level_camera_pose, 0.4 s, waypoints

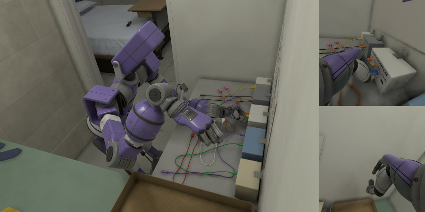R 82 567 505, 40 89 -23, 55 -43 -72, 10, tips 17 29 107, 18 65 108, 7 43 74, -10 41 66. L 330 959 1000, 64 72 -25, -41 5 -91, 1, tips 18 -37 124, 16 -60 125, 7 -45 62, -10 -43 56. Base. Camera 1015, -9 62 78, 99 15 0
R521642376540589477555457428010t500500500i500500500m500500500r500500500 L583740500564572475459505409001t500500500i500500500m500500500r500500500 B500500500

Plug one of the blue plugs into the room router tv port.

Rt500499500i500501500r500500499 L584740499564572474458505409000t502466482i508535480
